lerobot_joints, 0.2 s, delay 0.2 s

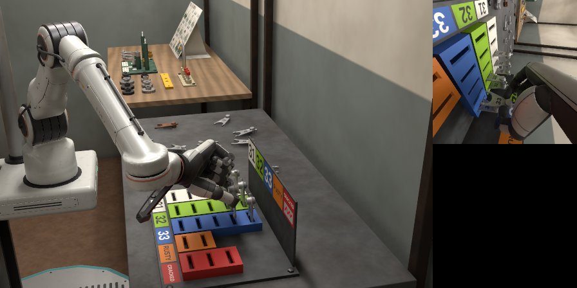R joints 65 37 84 -84 -108 24, 534 -427 99, 83 -2 -55, 5 100 5, 7, tips 25 45 155, 26 84 157, 9 64 89, -14 61 79, -31 59 72. Torso joints 391. Base. Camera 290 -1461 665, 17 91 -38, 98 -20 -2
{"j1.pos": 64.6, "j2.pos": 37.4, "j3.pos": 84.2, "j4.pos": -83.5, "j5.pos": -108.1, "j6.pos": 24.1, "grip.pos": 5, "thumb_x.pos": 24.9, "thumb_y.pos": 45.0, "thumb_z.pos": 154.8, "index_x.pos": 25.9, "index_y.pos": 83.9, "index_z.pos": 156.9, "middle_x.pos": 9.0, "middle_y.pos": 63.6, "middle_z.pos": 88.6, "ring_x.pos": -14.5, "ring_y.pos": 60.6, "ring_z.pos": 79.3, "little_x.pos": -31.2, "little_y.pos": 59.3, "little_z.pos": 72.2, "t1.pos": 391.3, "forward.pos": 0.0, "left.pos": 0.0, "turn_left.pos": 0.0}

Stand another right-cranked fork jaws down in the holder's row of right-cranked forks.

{"j1.pos": 64.8, "j2.pos": 39.0, "j3.pos": 83.1, "j4.pos": -83.1, "j5.pos": -108.9, "j6.pos": 25.3, "grip.pos": 0, "thumb_x.pos": 26.9, "thumb_y.pos": 58.0, "thumb_z.pos": 149.8, "index_x.pos": 27.8, "index_y.pos": 72.4, "index_z.pos": 151.6, "middle_x.pos": 9.0, "middle_y.pos": 63.6, "middle_z.pos": 88.5, "ring_x.pos": -14.8, "ring_y.pos": 60.6, "ring_z.pos": 79.5, "little_x.pos": -30.4, "little_y.pos": 59.1, "little_z.pos": 72.6, "t1.pos": 391.3, "forward.pos": -0.1, "left.pos": -0.1, "turn_left.pos": 0.0}
